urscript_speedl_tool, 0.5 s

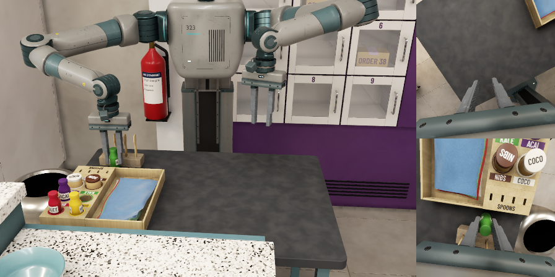R -324 681 1334, 1 100 0, -100 1 9, 32. L 168 532 1311, -1 100 -1, -90 0 44, 38. Base. Camera 731, 0 41 91, 100 1 0

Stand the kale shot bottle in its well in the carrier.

speedl(in_tool([0.000, 0.000, -0.085, -0.02, 0.01, 0.00]), a=5) # right
rq_move(196) # right
speedl(in_tool([0.000, 0.000, 0.000, 0.00, 0.00, 0.00]), a=5) # left
rq_move(178) # left
set_base([0.000, 0.000, 0.000])
